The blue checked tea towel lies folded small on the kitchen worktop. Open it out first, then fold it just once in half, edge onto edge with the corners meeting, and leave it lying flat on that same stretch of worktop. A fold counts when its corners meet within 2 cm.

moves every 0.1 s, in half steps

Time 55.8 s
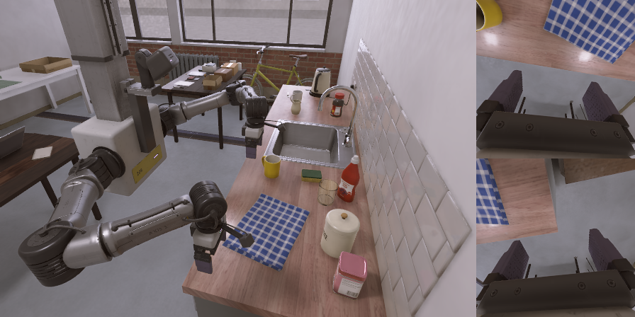C533 R480651364500600500472500404094e403618339 L512639477500600500473500404094e495607556

R500500500500500500497 L500500500500500500497
R500504502 L497506494
R499508504500502500488 L494514487500502500488
R497518510500506500500 L490530469500506500500
R498528516500508500481 L484546452500508500483
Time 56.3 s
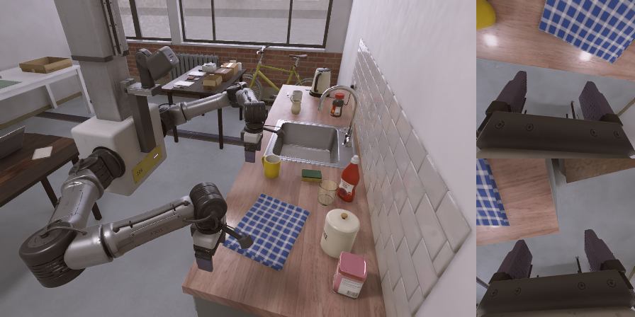C533 R480654365500600500469500405078e403618339 L510644472500600500470500405078e496609553

R498536520500510500500 L478560438500510500500
R499540524500510500487 L475568430500512500487
R497540525500510500500 L475572429500512500500
R497540525500512500488 L473572429500512500488e506530433
R497540525500512500500 L475570427498512500500e502528433
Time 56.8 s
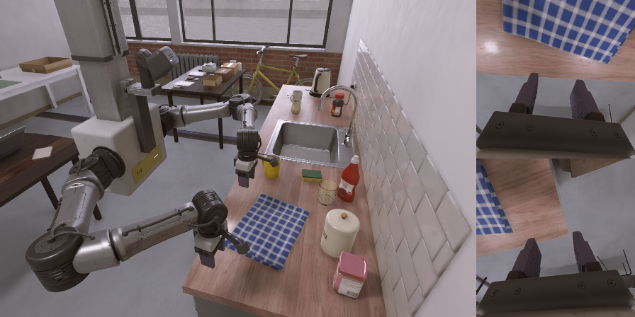C533 R479664372500600500460500409050e404622339 L503663453500600501460500408050e499617536

R499536522500510500487 L475570427498512500487
R498534520500510500500 L475570429500512500500
R498530518500512500500 L475572430500512498500
R498532520500510500500 L476574432500508500500
R497536523e506506501 L476576434
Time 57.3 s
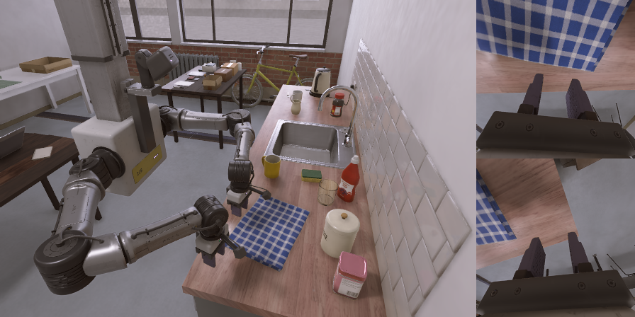C533 R479674378500600500451500413038e407625339 L497683434499600501452500412038e497628517

R496532519 L479576440
R497522512 L481570444498500498500
R499514508 L485556458
R501508506 L491536473
R500504504 L496520486
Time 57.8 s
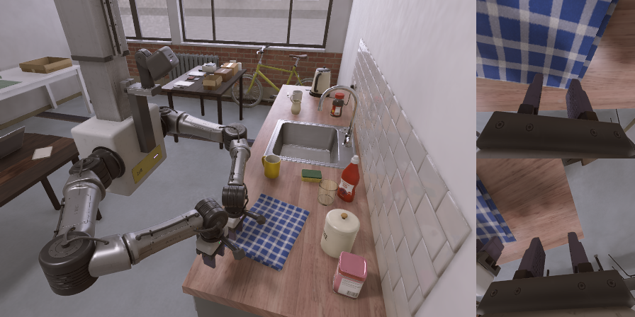C533 R478678380500600500451500413038e408626340 L493698422500600500451500413038e493639503

R500502502
hold
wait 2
L500502500
L498506500
L494510501e500496498
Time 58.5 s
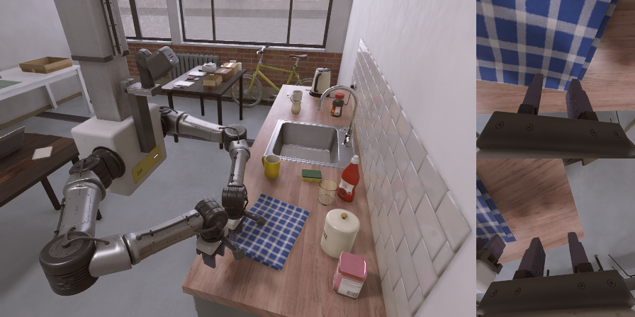C533 R478679381500600500451500413038e408626340 L493699422500600500452500412038e492640503

L494512501e500498498
L498510500
L498510498
L500510498
L500510500
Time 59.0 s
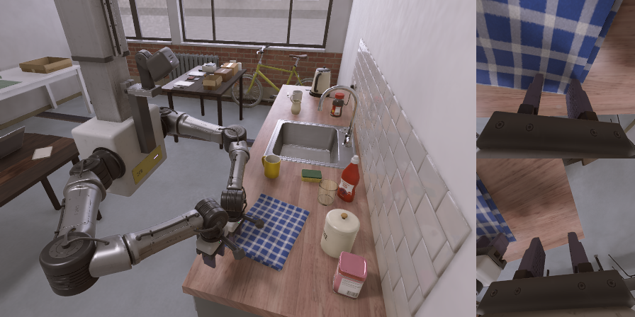C533 R478679381500600500451500413038e408627340 L492702422500600500452500412038e492640502

L500510502
L500510502
L500510500
L500510500
L500512500
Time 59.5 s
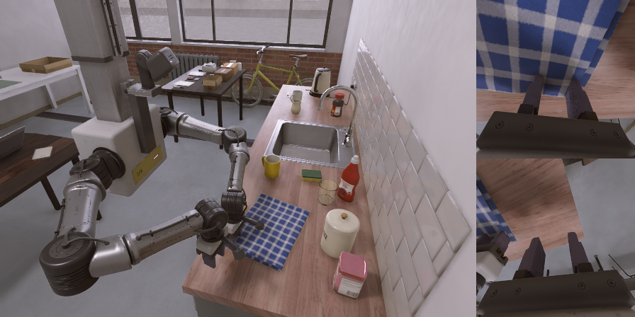C533 R478679381500600500451500413038e408627340 L492704422500600500452500413038e492642502

L500500500
hold
hold
hold
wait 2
L500504500500500500490
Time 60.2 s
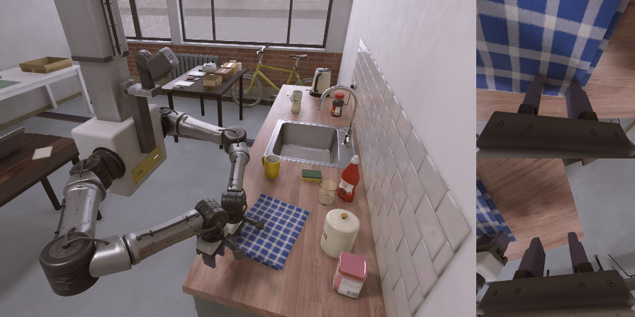C533 R478679381500600500451500413038e408627340 L492704422500600500452500413038e492642502

L500506500500500500490
L498506500500500500490
L498506500500500500490
L498506502500500500490
L498504502500500500490
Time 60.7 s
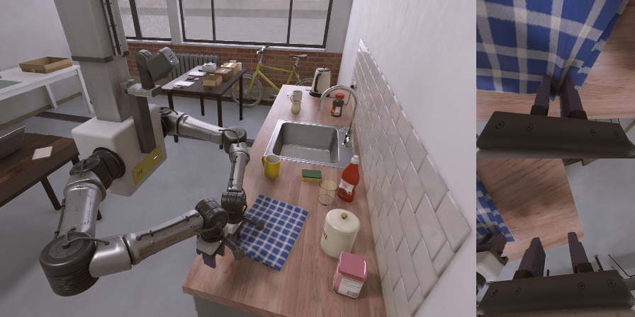C533 R478679380500600500451500413038e408627340 L492704422500600499452500413017e492642502

L500506502502500500491
L500506500502500500492
hold
L498504500500500500495
hold
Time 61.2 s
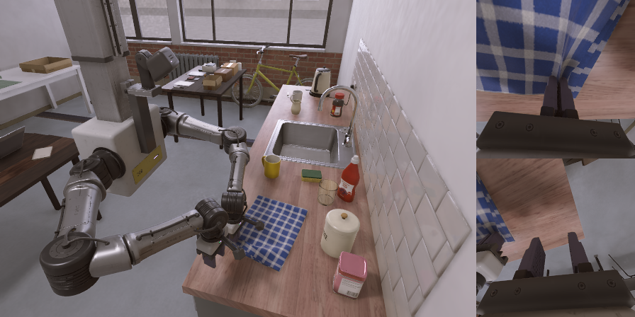C533 R478679381500600500451500413038e408627340 L492704422500600500452500413003e492642502

L498506500
hold
L498502502
L502494504
L509482505
L521460509
R502500504 L534442514
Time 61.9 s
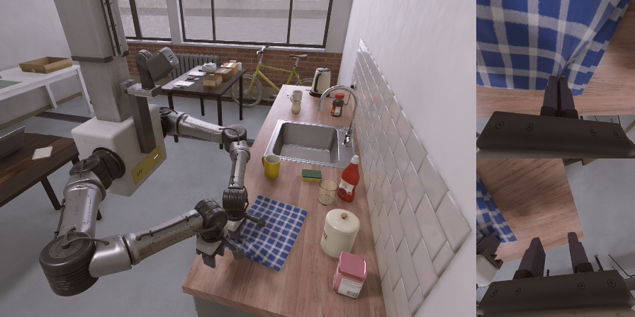C533 R478679381500600500451500413038e408627340 L494700423500600500451500413002e493640504

R506506517 L549442518500506500500
R509514537 L557454523500512502500
R516524563 L560468527500518500500
R522530580 L562480527500524500500e506486519
R523532588 L566488528500526500500e506490515
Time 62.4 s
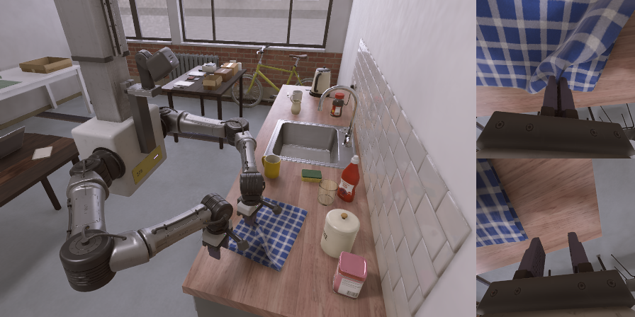C533 R482683393500600500452500413038e417629344 L509689429499600500440500420002e495634509

R523532588 L568490528500526500500e504494518
R523536586 L564490528500528498500
R524538582 L562492527500528498500
R525540571e560516547 L555496523500522500500
R525540557e549516540 L547498520500516500500
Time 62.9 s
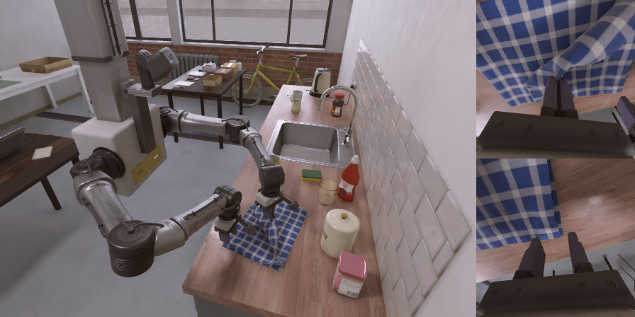C533 R488693416500600499451499413038e435633356 L526686437499600500423500436002e496633512

R519534538e534514530 L532498512500512498500
R509522523e518512518 L517500508500508500500
R503508510 L506500501500504500500
hold
hold
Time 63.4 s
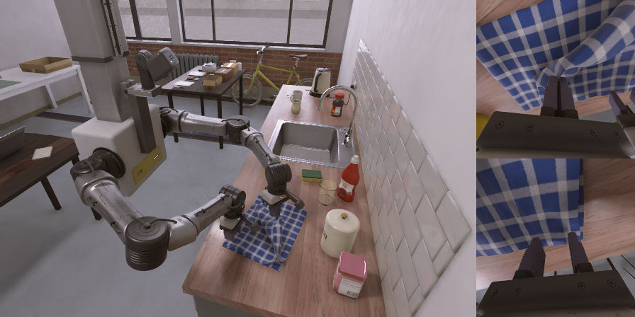C533 R491698422500600500451500413038e440635360 L531686439500600500419500441002e496634512

R500500500
hold
hold
R503506494
R504514487
R504520487
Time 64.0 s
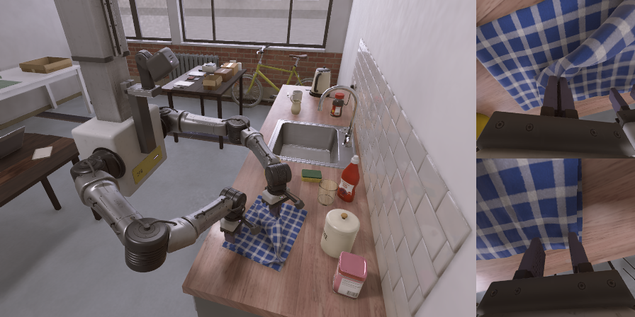C533 R492700420500600500452500413038e440636360 L531686439500600500419500441002e496634512

R505522489
R503520494
R502516498500500500486
R500510500
R500506500500500500490
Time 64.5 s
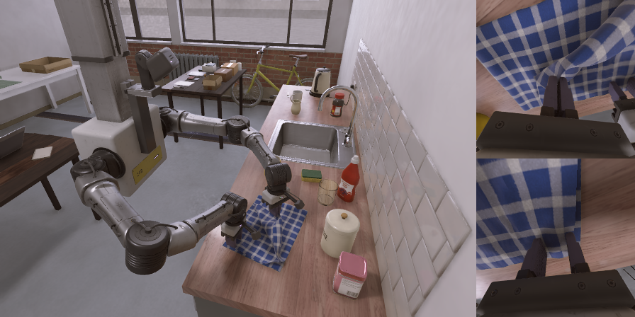C533 R492704419500600500451500413028e440639360 L531686439500600500419500441002e496634512

R498506500500500500490
R498506500500500500490
R498506500500500500490
R498504500500500500490
R498506500500500500490
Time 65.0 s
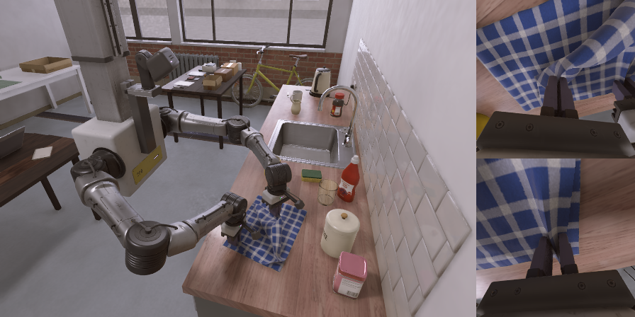C533 R492704419500600500451500413014e440639360 L531686439500600500419500441002e496634512

R498506500500500500493
R498506500500500500492
R498504500500500500491
R498506500500500500492
R498506500500500500495
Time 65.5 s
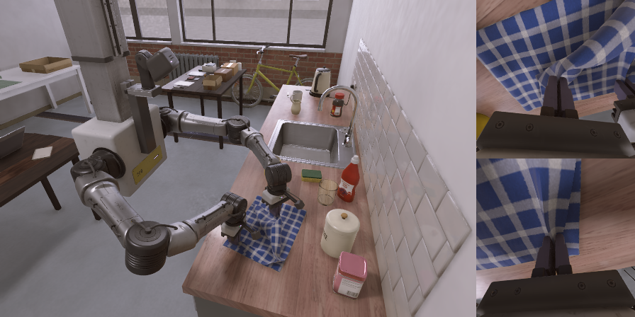C533 R492704419500600500452500413008e440639360 L531686439500600500419500441002e496634512

hold
R498504500
R498494500
R498482500
R498462500
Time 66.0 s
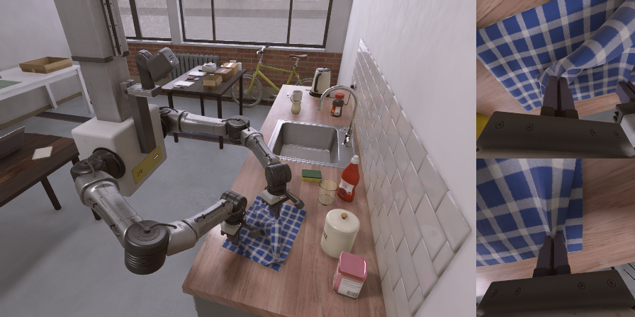C533 R492702419500600500451500413002e440638360 L531686439500600500419500441002e496634512

R500446500
R502450498
R500466498
R498484500e502482504
Re504490503
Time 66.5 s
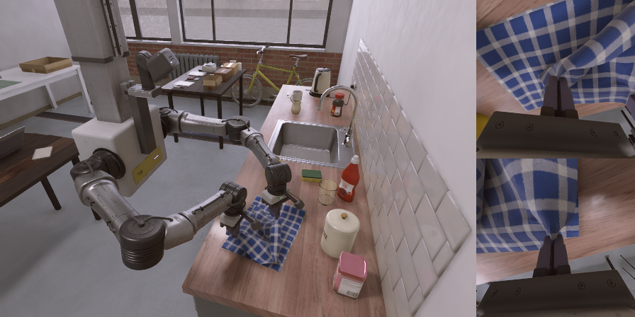C533 R492692419500600500451500413002e439632359 L531686439500600500419500441002e496634512

hold
R502500500
hold
hold
hold
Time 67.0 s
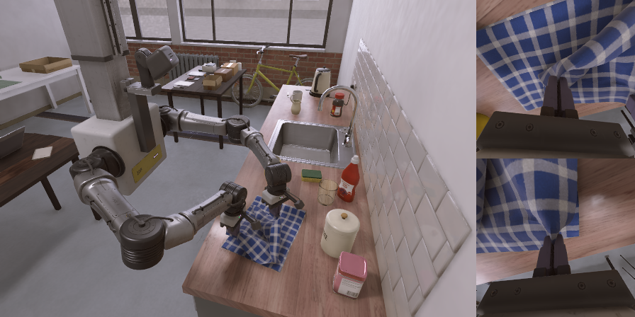C533 R492692419500600500451500413002e439632359 L531686439500600500419500441002e496633512

hold
hold
hold
R500494500 L500494500
R500484500e502484502 L500484500e500484500
R500472500e502470502 L500472500e502470502
